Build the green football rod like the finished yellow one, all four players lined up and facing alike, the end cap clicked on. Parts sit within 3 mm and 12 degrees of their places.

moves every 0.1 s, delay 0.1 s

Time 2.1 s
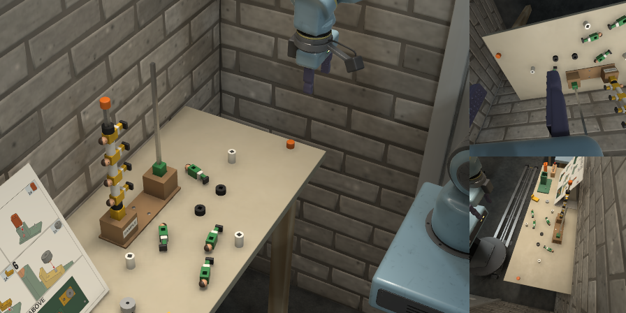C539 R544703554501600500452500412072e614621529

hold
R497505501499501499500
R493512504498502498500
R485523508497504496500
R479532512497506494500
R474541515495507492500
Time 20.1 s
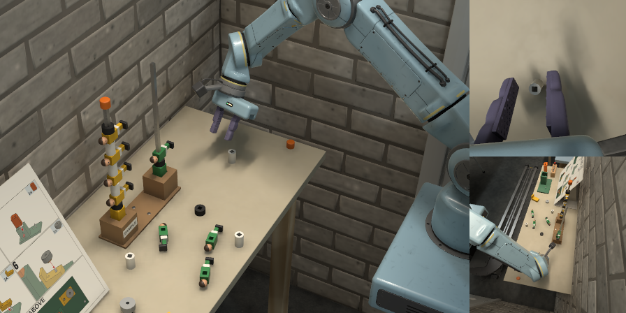C539 R500769608466586462425500566033e560670586

R516516505
R507513502
R502508501500500500500
hold
R500500500
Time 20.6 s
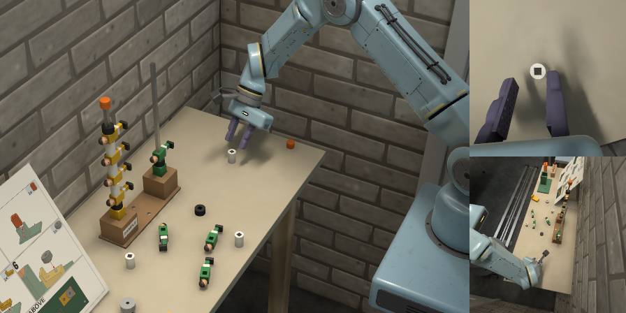C539 R507776610464585462427500568033e564673592

hold
R499501499500500500497
R497508496500500500497
R495517493
R497520494
R500519498
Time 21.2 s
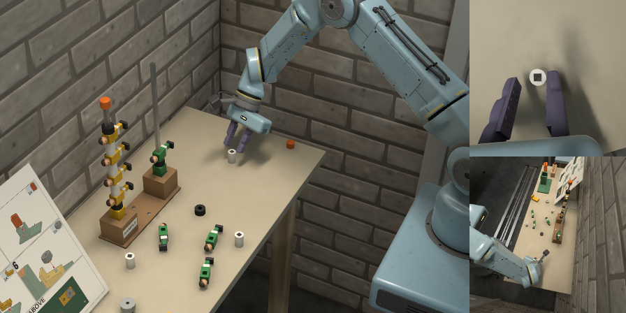C539 R505780609464585461427500568030e563675592

R501513500
R500508499500500500479
R500503499
R501501499
hold
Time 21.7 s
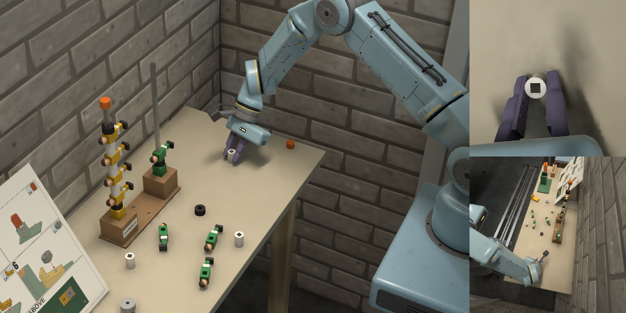C539 R505786608464585462427500568018e562680594

hold
hold
R500491500
R499479500
R496466498500499500500
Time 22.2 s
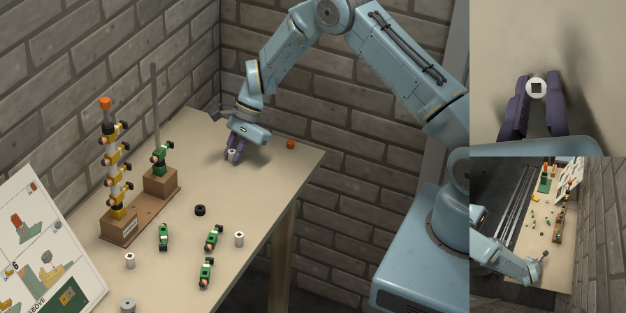C539 R506785608464585462427500568017e562678593

R492458495500497500500
R486450492500496500500
R481445488499494500500
R478446486499493500500
R477446486500493500500
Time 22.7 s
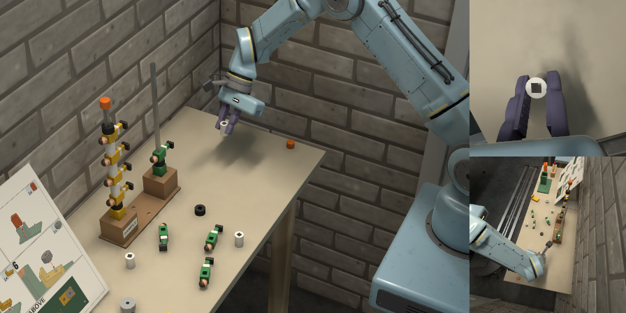C539 R500761604466585459423500564017e563665584

R477447485500493500500
R476447485500493500500
R475447485500492500500
R475447485500492500500
R474448486500492501500
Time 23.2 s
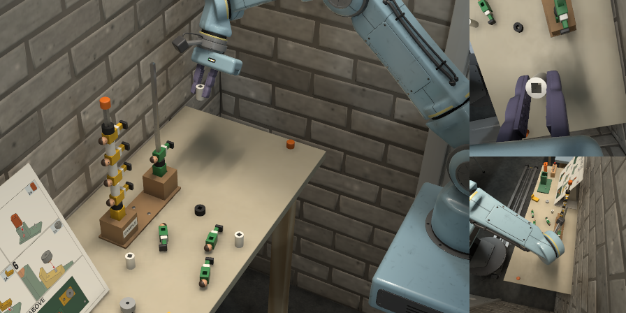C539 R487731597473585455415500553017e561658574

R474450486499492501500
R479460489499493500500
R483470492500494500500
R485475493500494501500
R486479493500495501500
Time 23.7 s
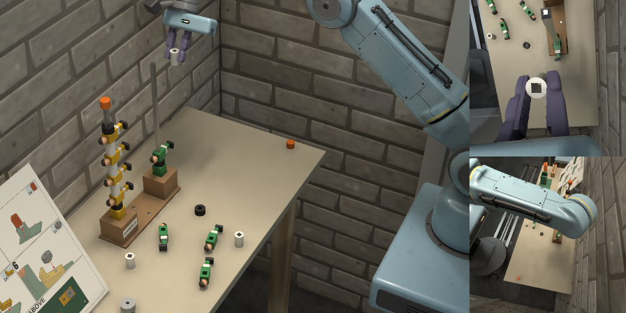C539 R475707590479585452409500541017e554664572

R489486495500496500500
R491491495499497500500
R491494496499498500500
R493495494500498500500
R494500492
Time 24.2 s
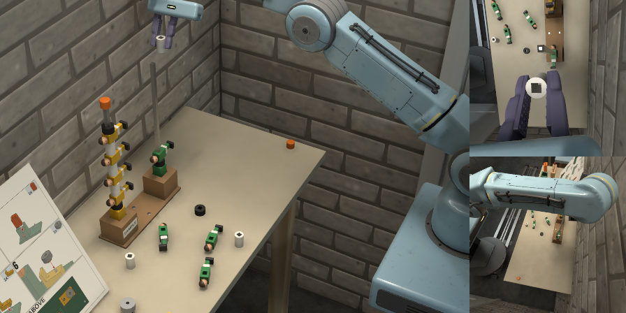C539 R469699587482585450406500534017e545678573

R496503491500499500500
R497504494
R499502497
hold
hold
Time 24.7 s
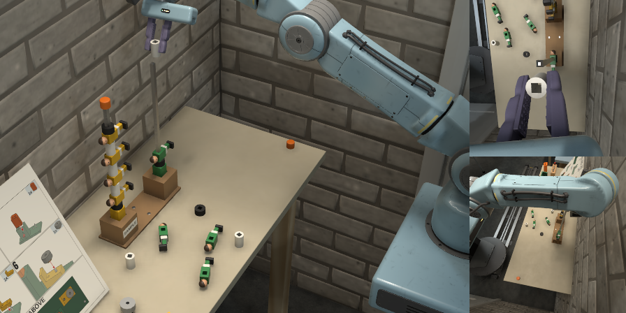C539 R466700583483585450405500533017e544679571

R498500495
R496501490
R496501489
R497502492
R499505496
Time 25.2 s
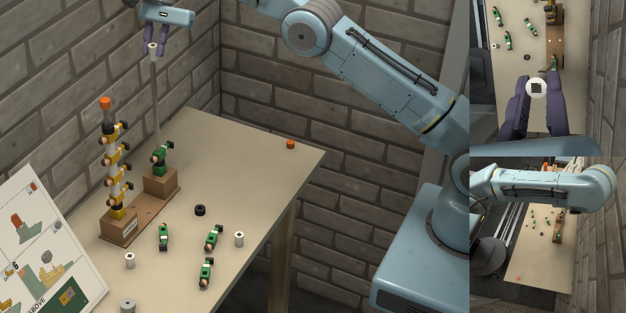C539 R465700580483585450405500533017e544676569

R500510498
R500519500
R500528500
R500539500
R500548500
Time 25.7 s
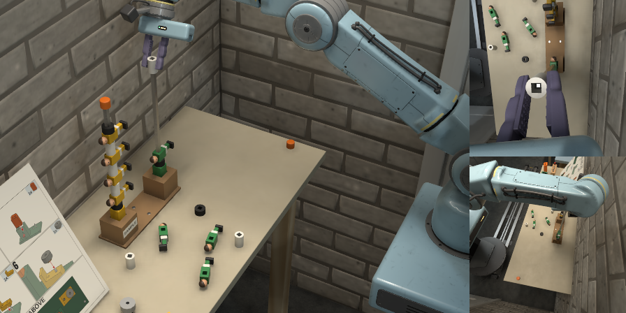C539 R465708579483585450405500533017e546672568

R499553500
R499553500
R500552500e497512508
R500552500
R500548501
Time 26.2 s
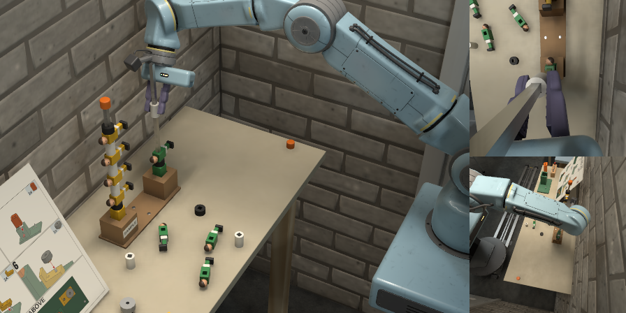C539 R465736579483585450405500533017e545675570

R500544500
R500532500
R500519500500500500511
R500508500
hold
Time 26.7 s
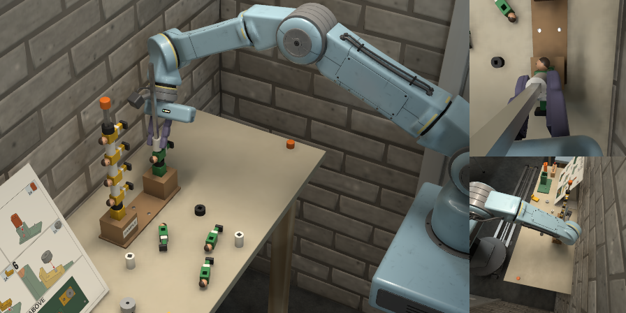C539 R465756579483585450405500533019e542683573

hold
hold
hold
R500494507
R502487514
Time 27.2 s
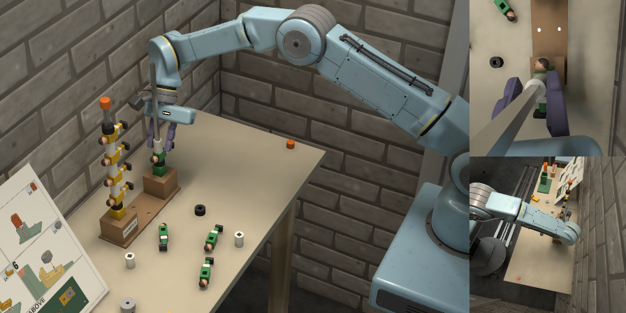C539 R465757579483585450405500533029e542684573

R506483521500501500500
R511482526499502501500
R521491527499503501500
R530504522499504500503
R535512506
